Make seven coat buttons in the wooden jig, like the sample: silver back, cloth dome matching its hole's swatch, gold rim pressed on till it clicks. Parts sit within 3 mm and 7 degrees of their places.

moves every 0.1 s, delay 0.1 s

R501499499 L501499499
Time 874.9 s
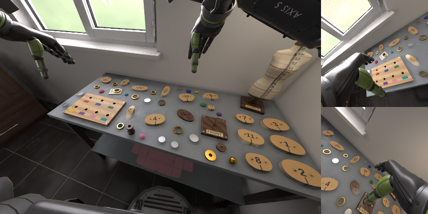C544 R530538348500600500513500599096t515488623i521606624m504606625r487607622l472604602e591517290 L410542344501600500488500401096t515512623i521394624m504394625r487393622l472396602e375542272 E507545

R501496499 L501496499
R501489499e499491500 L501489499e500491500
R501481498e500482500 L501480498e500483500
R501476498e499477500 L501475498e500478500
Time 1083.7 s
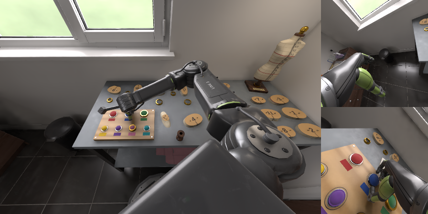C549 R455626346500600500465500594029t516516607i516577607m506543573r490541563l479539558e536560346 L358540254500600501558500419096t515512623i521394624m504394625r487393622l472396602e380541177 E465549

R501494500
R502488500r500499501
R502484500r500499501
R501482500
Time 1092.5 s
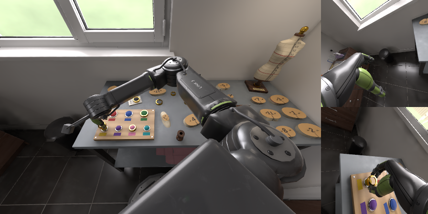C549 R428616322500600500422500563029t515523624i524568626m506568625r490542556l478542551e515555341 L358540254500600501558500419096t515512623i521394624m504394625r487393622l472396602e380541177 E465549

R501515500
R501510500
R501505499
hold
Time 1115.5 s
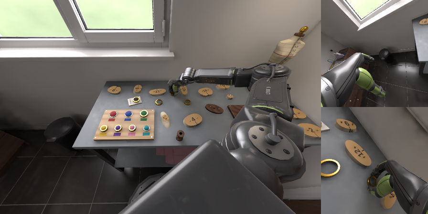C549 R524627394500600500456500590031t515522624i524567625m506568625r490540565l479539558e593555329 L357540254500600501558500419096t515512623i521394624m504394625r487393622l472396602e380541177 E465549

Rt501518496i499491498m500491497r500500497l501500497
Rr500500497
Rr500500497l501501498
Rr500500497l500500498
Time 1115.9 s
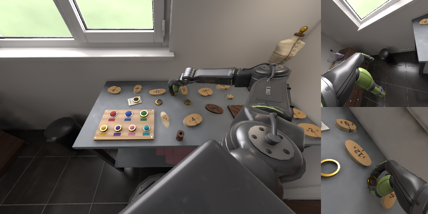C549 R524627394500600500456500590029t515522624i524566626m506567625r490540561l479540555e593555329 L357540254500600501558500419096t515512623i521394624m504394625r487393622l472396602e380541177 E465549

R501500499
R501494499r500501497l500500498
R500487499500499500500
R497476495500495500500
R494470488500491500500r500501499l500501499
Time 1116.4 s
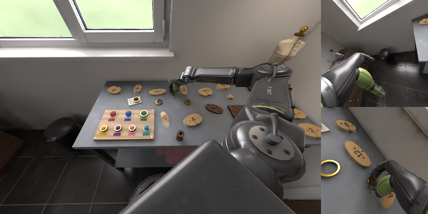C549 R524625394500600500456500590029t515522624i524566626m506567625r490541558l479540552e594554328 L357540254500600501558500419096t515512623i521394624m504394625r487393622l472396602e380541177 E465549

R486472475500487500500
R479479463500485500500
R476488457500485500500r499501499l500501499
R475496455500484500500
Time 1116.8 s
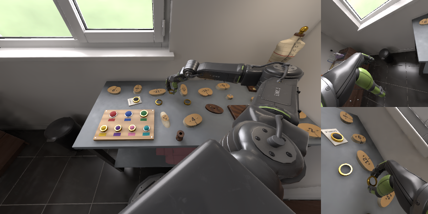C549 R518614383500600500441500580029t515522624i524566626m506567625r490541557l478541552e597553325 L357540254500600501558500419096t515512623i521394624m504394625r487393622l472396602e380541177 E465549

R475499455499484500500
R475499455499485500500
R475500455499485500500
R475500455500484500500e492497508 Le500500501
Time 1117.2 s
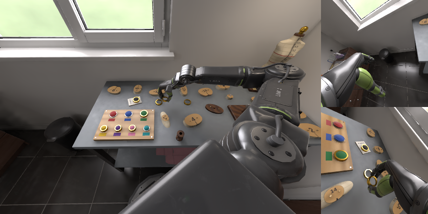C549 R507613364500600500423500564029t515522624i524566626m506567625r490542556l478542551e597553325 L357540254500600501558500419096t515512623i521394624m504394625r487393622l472396602e380541177 E465549

R475499455500484500500
R475499455499484500500
R475500455499485500500
R475500456500484501500
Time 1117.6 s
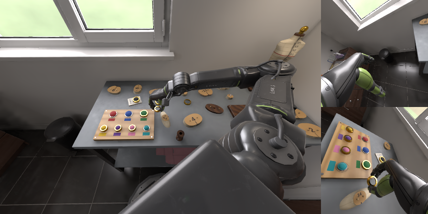C549 R495613344501600500410500544029t515522624i524566626m506567625r490542556l478542551e592552330 L357540254500600501558500419096t515512623i521394624m504394625r487393622l472396602e380541177 E465549

R478501460500484501500
R482503466499485500500
R487503476499489500500e482498511
R492503485500494500500
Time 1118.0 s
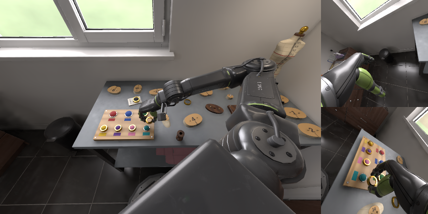C549 R486614327500600500402500522029t515522624i524566626m506567625r490542556l478542551e583553336 L357540254500600501558500419096t515512623i521394624m504394625r487393622l472396602e380541177 E465549

R497501493500497501500
hold
R501499500
hold
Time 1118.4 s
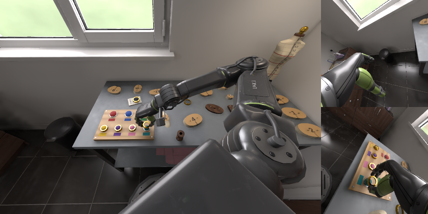C549 R483615322500600500401500515029t515522624i524566626m506567625r490542556l478542551e580552338 L357540254500600501558500419096t515512623i521394624m504394625r487393622l472396602e380541177 E465549

R500500500
R499505500
R499511500
R499514501
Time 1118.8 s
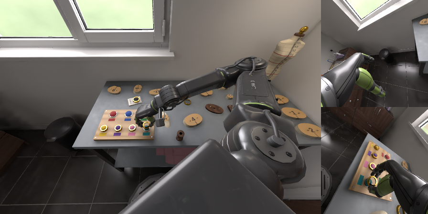C549 R483616322500600500401500515029t515522624i524566626m506567625r490542556l478542551e580553338 L357540254500600501558500419096t515512623i521394624m504394625r487393622l472396602e380541177 E465549

R500515501
R501511500
R501505499
hold
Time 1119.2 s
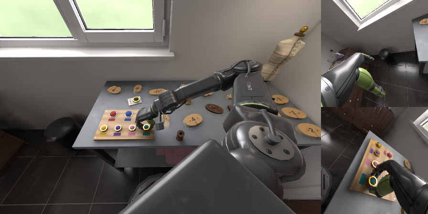C549 R482622323500600500401500515029t515522624i524566626m506567625r490542556l478542551e578556338 L357540254500600501558500419096t515512623i521394624m504394625r487393622l472396602e380541177 E465549

R501500500
hold
Rt503518496r500501500
hold
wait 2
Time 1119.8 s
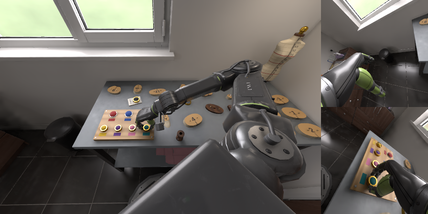C549 R482622323500600500401500515029t516522624i524566626m506567625r490543556l478542551e578556338 L357540254500600501558500419096t515512623i521394624m504394625r487393622l472396602e380541177 E465549

hold
hold
R501500500t500509499i499496499m500496499
Rt499500500i500499500m500499500
Rt500498500i500502500m500502500
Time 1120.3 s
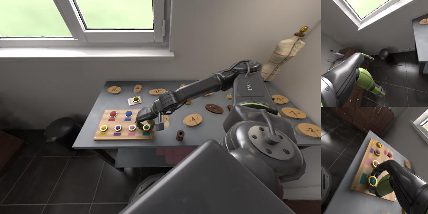C549 R482622323500600500401500515030t516522624i524566626m506567625r490543556l478542551e578556338 L357540254500600501558500419096t515512623i521394624m504394625r487393622l472396602e380541177 E465549

Rt500496500i500504500m500504500
Rt500496500i500505500m500505500
R501499500t500497500i500505500m500505500
Rt500501500i500504500r500498504l500499501
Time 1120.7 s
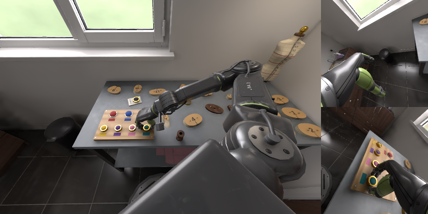C549 R483623323500600500401500515038t516518625i524570626m506571625r490543556l478542551e579556338 L357540254500600501558500419096t515512623i521394624m504394625r487393622l472396602e380541177 E465549

Rr500499504l501498505
Rt499502500r500498507l500499504
Rl500499503
R501498500r500499505l500500502
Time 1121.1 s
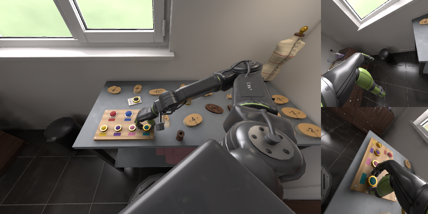C549 R483622323500600500401500515040t516519625i524574626m506574625r490541561l478540555e579556338 L357540254500600501558500419096t515512623i521394624m504394625r487393622l472396602e380541177 E465549

R501497500r500500502
R501494500r500500502l501500502
R501490500
R501491499l500500502
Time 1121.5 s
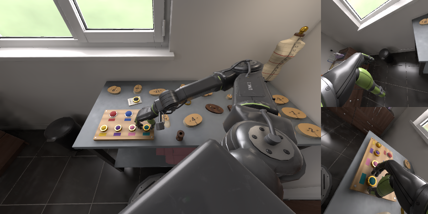C549 R483621323500600500401500516040t515519625i524574626m506574625r490540565l478540557e579555338 L357540254500600501558500419096t515512623i521394624m504394625r487393622l472396602e380541177 E465549

Rl500500502
R500498500
hold
hold
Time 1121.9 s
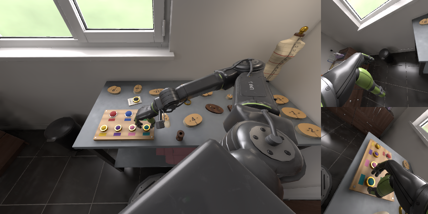C549 R483619323500600500401500515040t515519625i524574626m506574625r490540566l478539559e579555338 L357540254500600501558500419096t515512623i521394624m504394625r487393622l472396602e380541177 E465549

R502500500t500513500i499486500m500488500
hold
R502499499t500506499i500496499m500495499
R502499499t501507498i500496498m500497498r500500499
